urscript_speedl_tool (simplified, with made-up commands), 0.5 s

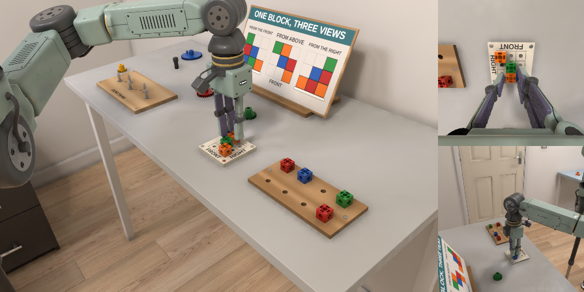R -4 426 715, 0 100 0, -61 0 79, 26. Camera 475, -4 55 84, 100 8 0

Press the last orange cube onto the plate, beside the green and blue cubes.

speedl(in_tool([0.000, 0.000, -0.019, 0.00, 0.00, 0.00]), a=5)
rq_move(254)
